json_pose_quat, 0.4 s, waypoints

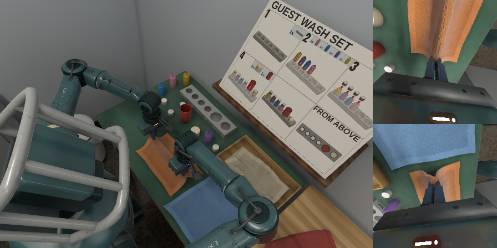R 377 16 80, -1 1 -100, -100 0 1, 4. L 378 215 78, 1 0 -100, -100 1 -1, 5. Base. Camera 112 -287 939, 38 44 -81, 79 -61 4
{"right": {"position": [0.377, 0.016, 0.080], "rotation": [0.000, 0.706, -0.709, -0.004], "gripper": 0.004}, "left": {"position": [0.378, 0.215, 0.078], "rotation": [0.002, -0.704, 0.710, -0.003], "gripper": 0.005}, "base": [0.000, 0.000, 0.000]}

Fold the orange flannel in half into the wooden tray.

{"right": {"position": [0.379, 0.001, 0.120], "rotation": [0.003, 0.707, -0.708, 0.001], "gripper": 0.000}, "left": {"position": [0.379, 0.201, 0.118], "rotation": [0.003, -0.702, 0.713, -0.003], "gripper": 0.000}, "base": [0.000, 0.000, -0.001]}
